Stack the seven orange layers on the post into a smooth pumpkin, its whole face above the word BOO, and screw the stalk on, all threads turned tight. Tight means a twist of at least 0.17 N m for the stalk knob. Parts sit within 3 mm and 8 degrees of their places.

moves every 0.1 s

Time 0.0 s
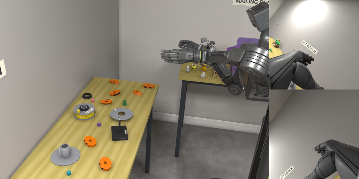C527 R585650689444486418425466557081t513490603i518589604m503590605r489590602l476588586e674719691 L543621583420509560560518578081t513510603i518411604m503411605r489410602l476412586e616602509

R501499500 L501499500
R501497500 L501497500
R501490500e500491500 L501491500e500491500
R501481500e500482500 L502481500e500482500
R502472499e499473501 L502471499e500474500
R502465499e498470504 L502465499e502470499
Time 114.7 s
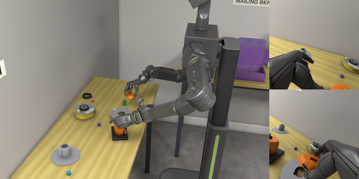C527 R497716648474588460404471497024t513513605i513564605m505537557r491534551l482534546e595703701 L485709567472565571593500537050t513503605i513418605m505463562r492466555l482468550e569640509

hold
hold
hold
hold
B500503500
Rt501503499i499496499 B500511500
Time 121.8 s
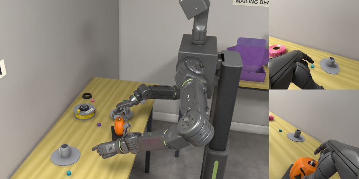C527 R484723594476590463404473497042t513502604i513576606m505536562r491534555l482533550e583703646 L470709513472565571593500537050t513503605i513418605m505463562r492466555l482468550e555641455

R502500500 Le517519503
Le516519504
R503497503t500499500i500501500 L500500505499501500500t500496500i500506500
R506490508 L499502514496503499500t500490500i500512500e494508502
R510483517499501500500 L497504527492506498500t499489500i499513500
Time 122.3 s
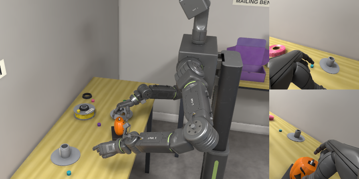C527 R485723595476590463404473497043t513501604i513577606m505536562r491534555l482533550e584703647 L470709514473565571593500536044t513500605i513424605m505463562r492466555l482468550e559647456

R513480529497503500500 L495506539489508497500t499490500i499512500
R516479538495506499500 L494508546486509496500t500491500i500505500e455504507
R518482549493510498500 L492510552483511495500t500501500e458523515
R519486558490513498500 L491512559480513493500t501497500i501506500m500500499r500500499l500499499e462543524
R520490567488516497500 L491513569478515492500t500500499i500502500m500500501r499500500l501500500e458558537
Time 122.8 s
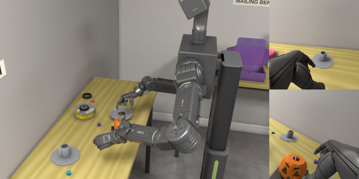C527 R490715610474588459404475507043t513501604i513577606m505536562r491534555l482533550e591701656 L466714531484579560597500526029t513491605i513434605m505463562r492466555l482467550e545653459

R521493574487518497500 L491514579477518490500t500497500
R522493579486520498500 L490515585476519490500t500499500i499500500m500500501r500500501
R522494581485520498500 L489515587475520489500t500495500i500505500m500500499r500500499l500500499e437551575
R523494582485521499500 L489514587475520489500t500499500i500501500m500500499r501500500l500499500e435539584
R523493582485521499500 L490514587475520489500t500498500i500498500e434523590
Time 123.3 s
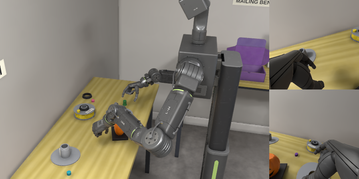C527 R497713639466580451408482535043t513501604i513577606m505536562r491534555l482533550e607692668 L462721560509594534599489504022t513486605i513439605m505463562r492466555l482467550e524676483

R523493582485521499500 L490514585476519489500m500500501r500500501e434504592
R523493581485521500500 L490515581477518489500i500498500e435486592
R523494580485521500500 L490513571480515490500l500501500e444474585
R522494577485521501500 L492510556484512492500e458472571
R520495569487519501500 L494505538489508495500e473477552
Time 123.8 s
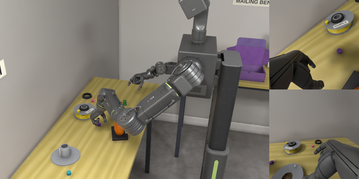C527 R504710670453570446421494561043t513501604i513577606m505536562r491534555l482533550e619680676 L458728590528596502595472487024t513486605i513435605m505463563r492466556l482467550e500673516

R517495555490515501500 L497502520e485486530
R512496538493511501500 L499500508497502499500
R507497521
hold
hold
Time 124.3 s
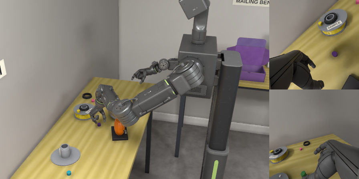C527 R508709686445564447431500572043t513501604i513577606m505536562r491534555l482533550e622675679 L457728595530595495594469485024t513486605i513435605m505463563r492466556l482468550e496669524

hold
hold
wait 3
R501499497 L501500497
R501499496
hold
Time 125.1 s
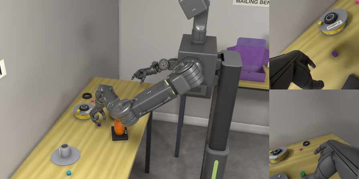C527 R508709686444564447431500572043t513501604i513577606m505536562r491534555l482533550e622675679 L457728595530595495594469485024t513486605i513435605m505463563r492466556l482468550e496669523

hold
hold
hold
B500500499
B500498491
B501494478
